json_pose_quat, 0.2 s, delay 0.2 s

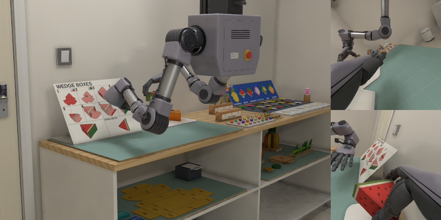R 536 -62 977, -16 30 -94, 48 85 19, 93, tips 15 -10 123, 25 96 125, 5 101 125, -15 91 121, -37 90 108. L 356 163 878, 1 -35 -94, -1 94 -35, 30, tips 56 -104 74, 30 -143 97, 5 -154 102, -20 -145 97, -44 -122 85. Base. Camera -1270 1479 1297, 73 -66 -17, -67 -75 0
{"right": {"position": [0.536, -0.062, 0.977], "rotation": [0.117, -0.238, -0.956, -0.127], "gripper": 0.093, "thumb": [0.015, -0.010, 0.123], "index": [0.025, 0.096, 0.125], "middle": [0.005, 0.101, 0.125], "ring": [-0.015, 0.091, 0.121], "little": [-0.037, 0.090, 0.108]}, "left": {"position": [0.356, 0.163, 0.878], "rotation": [0.002, -0.007, 0.984, -0.176], "gripper": 0.030, "thumb": [0.056, -0.104, 0.074], "index": [0.030, -0.143, 0.097], "middle": [0.005, -0.154, 0.102], "ring": [-0.020, -0.145, 0.097], "little": [-0.044, -0.122, 0.085]}, "base": [0.000, 0.000, 0.000]}

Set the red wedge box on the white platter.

{"right": {"position": [0.534, -0.060, 0.976], "gripper": 0.078, "thumb": [0.015, 0.002, 0.126], "index": [0.025, 0.087, 0.126], "middle": [0.005, 0.093, 0.126], "ring": [-0.015, 0.090, 0.121]}, "left": {"position": [0.354, 0.165, 0.878], "rotation": [0.002, -0.007, 0.985, -0.175], "middle": [0.005, -0.153, 0.101], "ring": [-0.020, -0.144, 0.098]}, "base": [0.027, -0.023, 0.013]}
